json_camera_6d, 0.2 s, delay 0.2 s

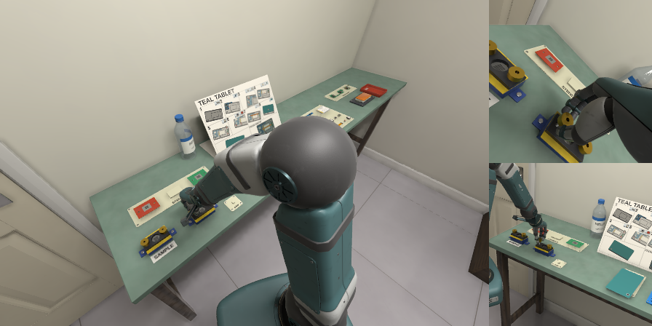R -189 172 715, -1 70 71, -71 -51 49, 19, tips 15 30 125, 24 64 126, 6 63 126. Base. Camera 693, 0 -71 -70
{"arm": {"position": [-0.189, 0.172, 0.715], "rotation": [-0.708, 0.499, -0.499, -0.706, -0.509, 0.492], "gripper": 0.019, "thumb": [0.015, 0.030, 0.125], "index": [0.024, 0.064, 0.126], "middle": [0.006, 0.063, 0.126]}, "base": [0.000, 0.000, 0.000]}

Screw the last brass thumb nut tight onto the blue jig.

{"arm": {"position": [-0.190, 0.179, 0.724], "rotation": [-0.730, 0.467, -0.499, -0.683, -0.530, 0.503], "gripper": 0.004, "thumb": [0.016, 0.037, 0.123], "index": [0.023, 0.061, 0.125], "middle": [0.006, 0.060, 0.125]}, "base": [0.000, 0.000, 0.000]}
